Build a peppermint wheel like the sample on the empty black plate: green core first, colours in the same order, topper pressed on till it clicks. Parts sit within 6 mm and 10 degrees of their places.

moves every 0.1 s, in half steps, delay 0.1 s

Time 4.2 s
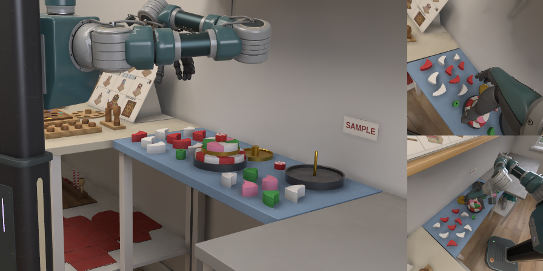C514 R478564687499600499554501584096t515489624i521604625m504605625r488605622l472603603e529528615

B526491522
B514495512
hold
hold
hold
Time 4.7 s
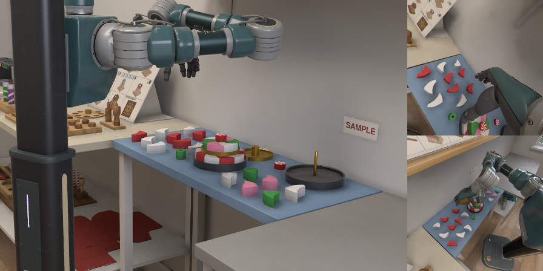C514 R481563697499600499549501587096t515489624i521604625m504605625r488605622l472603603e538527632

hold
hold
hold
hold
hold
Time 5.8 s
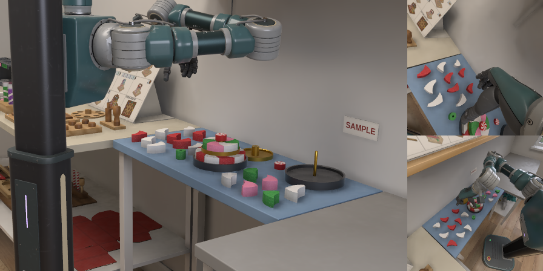C514 R481563696499600499549501587080t515489623i517604624m505562610r488565615l475577610e538528631

Rr501486465l502476455
Rm500498493r501498487l500498473
Rm500499494r501500498l500501494
Rr500501495l501500497
R496502499499500501500
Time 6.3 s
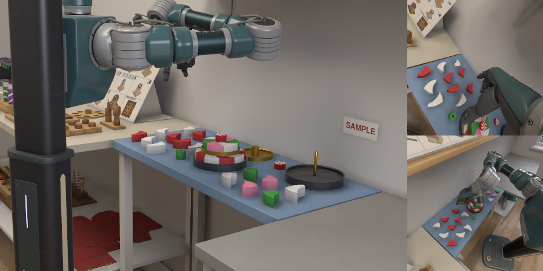C514 R481563696499600499549501587072t515488623i515606624m506543576r490540570l478539562e538528631

R490506496497502506500r500500498
R483510492496502513500r500500499
R475514488495504520500e505506486
R468518482493506529500e506504478
R459520479489510536500e508510480
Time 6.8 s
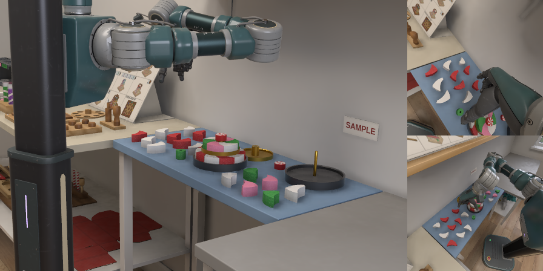C514 R477566695488599496551509586072t515488623i515606624m506543574r490540566l479539560e538529630

R451522474485512543500e506514478
R442520471481516550500e507512474
R436514466477522558500
R430502463475526563500e507518471
R426494462469532569500e508514464
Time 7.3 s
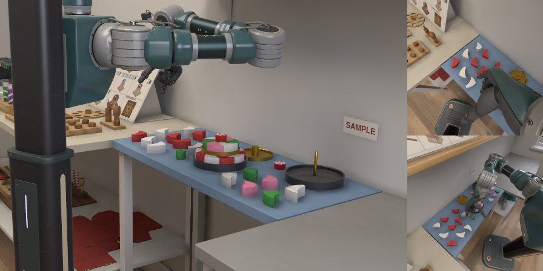C514 R461570687445583487551545573072t515488623i515606624m506543574r490540566l479539560e539532626

R426482465464538572500e507512463
R429468471457542577500e507514460
R434454477451546580500e504514460
R441442487444550582500e504516463
R453434501437554581500e503514464
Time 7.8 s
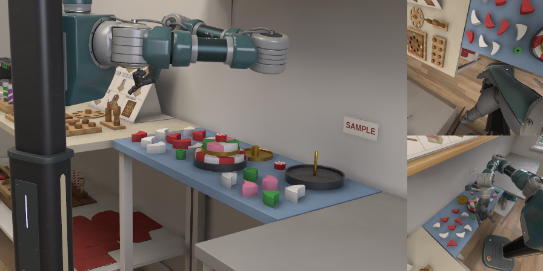C514 R442560680403525497523592531072t515488623i515606624m506543574r490540566l479539560e541535617

R468430517430556582500e501512469
R484428532427556583500e501504469
R502436545422558583500e503508467
R524444557417560582500e500506467
R541464565414560582500e500502467
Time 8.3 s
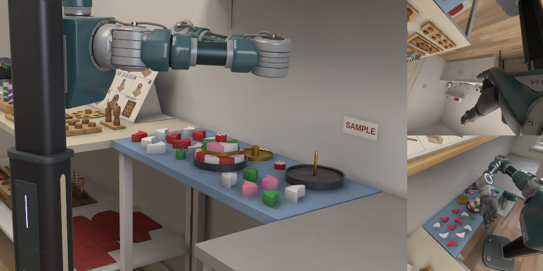C514 R438541689419470551452584474072t515488623i515606624m506543574r490540566l479539560e541537610

R557484568412562582500
R571504568410562580500
R579528562410560578500
R583548552411560576500
R581566536413560575500
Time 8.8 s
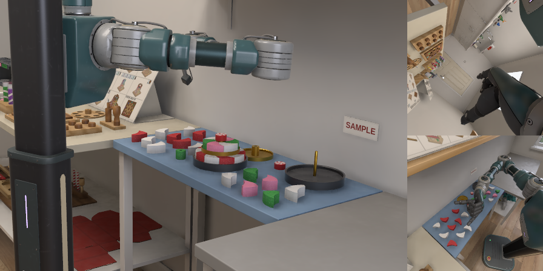C514 R458542708480497598402503480072t515488623i515606624m506543574r490540566l479539560e541538603

R577582519413558572500
R574592502417556567500e496498472
R566596487421556563500e496504472
R553598472425554559500e496506475
R541592461430550553500e496502478
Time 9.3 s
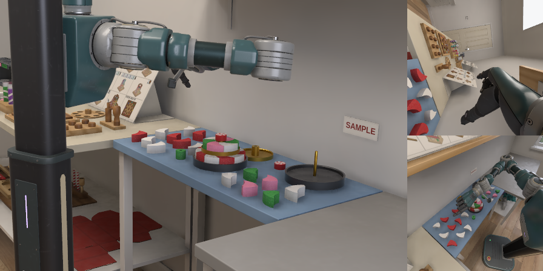C514 R479568709508566575425454548072t515488623i515606624m506543574r490540566l479539560e541538596

R532586453433546547500
R523576448438544541500
R515566446445540536500
R506556446449534532500
R502546450456530527500
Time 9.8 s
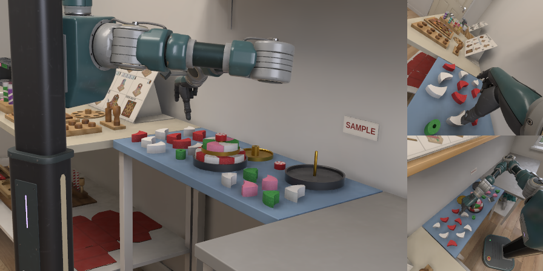C514 R486590694494596527470473592072t515488623i515606624m506543574r490540566l479539560e540538591

R499538456461526522500
R498530460470520516500
R497520470476516511500
R495512479485510508500
R495506490492504503500
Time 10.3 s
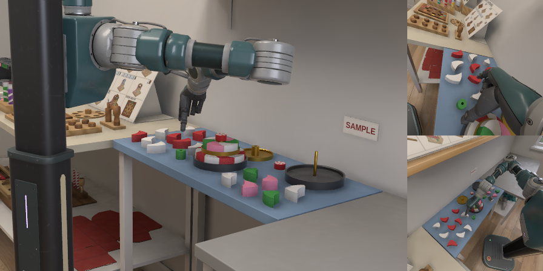C514 R486598683481598501492498600072t515488623i515606624m506543574r490540566l479539560e540538589

R496502496496502502500
hold
hold
R499502499t500505501i500499500
R499506499t500511502i500494502
R499512499t500515501i500489502
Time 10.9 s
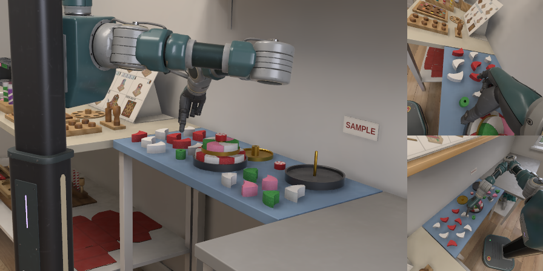C514 R486599682479598498494500600070t515489623i515605624m506543574r490540566l479539560e540539589

R496516499t500513497i500485499
R497522497t500510492i500488496
R497524497t500510485i500491490
R497526497t501509486i501490484
R497526497t500505491i501490487
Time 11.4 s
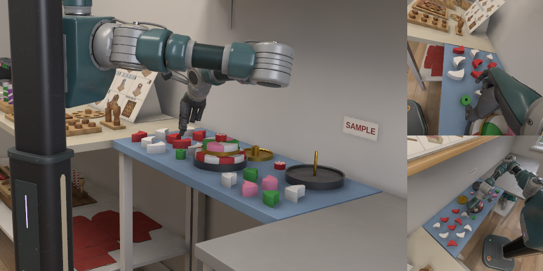C514 R486604681479598498493500600040t515510617i515586621m506543574r490540566l479539560e539540589

R499526499t500505495i500497492
R499526499501500499500t499500500i499501500
R497526497t501505499i501496499m500500499r500500499l500500499
R497526497t501501500i501497500m500501500r500500501l500501500
R497526500t501505499i501496499r500500499l500500499
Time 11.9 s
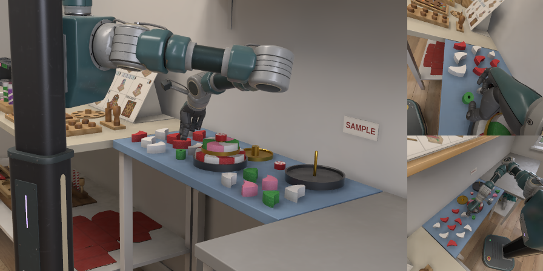C514 R486611681480598499493500600029t515517608i516577608m506543574r490540566l479539560e539542590

R497524500t500500499i500501500m500500501r500500501l500500501
R497520500e502498504
R497516497t500498500
R499512499
R497508500l500500499
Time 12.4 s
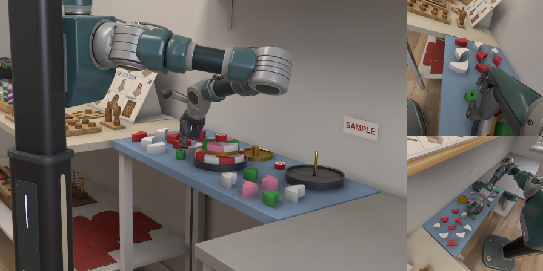C514 R486617681480598499493500600026t516519606i517576608m506544575r490540567l478539560e540544592

hold
R497500500
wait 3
R497510497
R497520497
R497526497
